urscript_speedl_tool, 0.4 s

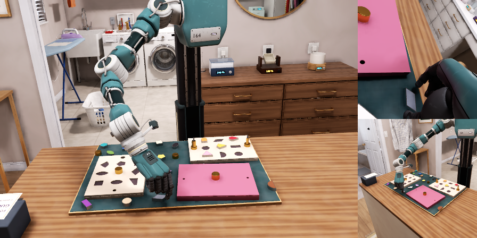R -83 573 793, 0 100 1, 78 0 -63, 29, tips 15 16 125, 15 77 125, 6 44 74, -10 40 66, -21 39 60. Base. Camera 1495, -2 39 92, 100 4 0

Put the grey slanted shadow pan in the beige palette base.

speedl(in_tool([-0.001, 0.000, 0.028, 0.00, 0.00, 0.00]), a=5)
rq_move(201)
set_thumb([0.000, 0.008, 0.000])
set_index([0.000, -0.015, 0.000])
set_middle([0.000, 0.000, 0.000])
set_ring([0.000, 0.000, 0.000])
set_little([0.000, 0.000, 0.000])
set_base([0.000, 0.000, 0.000])
